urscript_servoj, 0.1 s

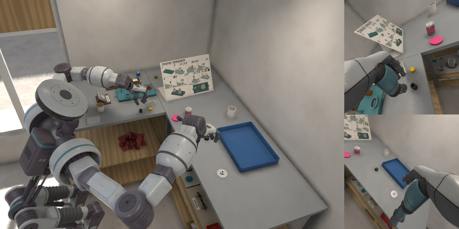R joints 36 109 19 108 98 -67 26, 661 -496 315, 0 0 -100, 100 0 0, 119, tips 21 -14 152, 30 130 154, 6 130 155. L joints 124 60 -84 118 57 -76 63, 751 233 79, 1 1 -100, -100 -3 -1, 25, tips 21 -35 153, 33 -81 155, 9 -81 154. Torso joints 271. Base. Camera -129 -1147 1387, 49 57 -66, 78 -63 4
servoj([0.6220, 1.8972, 0.3366, 1.8890, 1.7190, -1.1636, 0.4468]) # right
rq_move(0) # right
set_thumb([0.021, -0.014, 0.152]) # right
set_index([0.030, 0.130, 0.154]) # right
set_middle([0.006, 0.130, 0.155]) # right
servoj([2.1667, 1.0402, -1.4682, 2.0653, 1.0025, -1.3290, 1.1066]) # left
rq_move(201) # left
set_thumb([0.021, -0.035, 0.153]) # left
set_index([0.033, -0.081, 0.155]) # left
set_middle([0.009, -0.081, 0.154]) # left
set_torso([0.271])
set_base([0.000, 0.000, 0.0000])

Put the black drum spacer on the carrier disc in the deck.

servoj([0.6228, 1.8972, 0.3367, 1.8896, 1.7186, -1.1638, 0.4473]) # right
servoj([2.1310, 1.0325, -1.4730, 2.0929, 0.9781, -1.3140, 1.1339]) # left
rq_move(202) # left
set_thumb([0.022, -0.035, 0.153]) # left
set_index([0.034, -0.081, 0.154]) # left
set_base([0.000, 0.000, 0.0002])
